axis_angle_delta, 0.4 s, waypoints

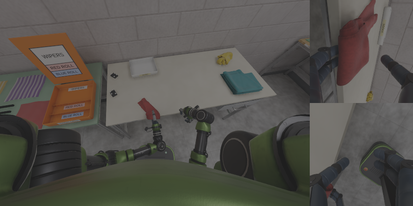R 381 -231 882, 14 2 -99, -75 -65 -12, 43, tips 0 -30 145, 12 29 147, -12 29 147. L 403 11 841, 91 16 -38, 37 6 93, 69, tips 0 44 145, 12 -43 147, -12 -43 146. Base. Head 0 62. Camera 96 0 1645, 47 0 -88, 0 -100 0

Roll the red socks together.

right position: 0.0 0.0 0.0; gripper: 4.2; thumb: 0.0 0.0 0.0; index: 0.0 -0.1 0.0; middle: 0.0 -0.1 -0.1
left position: -0.2 0.0 -0.4; rotation: 0.20 -0.98 0.03 0.1; gripper: 5.7; thumb: 0.0 -0.7 0.0; index: 0.0 0.6 0.0; middle: 0.0 0.7 0.0
base: 0.0 0.0 0.0
